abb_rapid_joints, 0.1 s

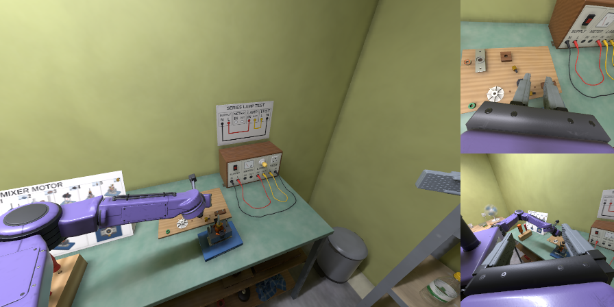R joints 141 101 83 128 146 69 -58, 322 -211 1365, 21 98 -7, 98 -21 1, 94. L joints 99 56 69 113 19 74 68, 614 246 983, 73 13 -67, 22 -98 4, 28. Torso joints 770. Base. Camera 139 19 1511, 85 19 -50, 22 -98 0
T_ROB_R: MoveAbsJ [141.0,101.4,82.7,127.6,146.3,68.9,-58.0], vmax, fine, tool0;
T_ROB_R: g_MoveTo 94.0;
T_ROB_L: MoveAbsJ [99.4,55.8,68.7,112.6,19.0,73.8,68.0], vmax, fine, tool0;
T_ROB_L: g_MoveTo 28.0;
Set_torso [769.8];
Set_base [0.0,0.0,0.0];

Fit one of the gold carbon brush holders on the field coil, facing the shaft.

T_ROB_R: MoveAbsJ [141.0,101.3,82.7,127.6,146.4,68.9,-58.0], vmax, fine, tool0;
T_ROB_L: MoveAbsJ [96.9,50.0,68.2,102.3,19.9,79.1,72.5], vmax, fine, tool0;
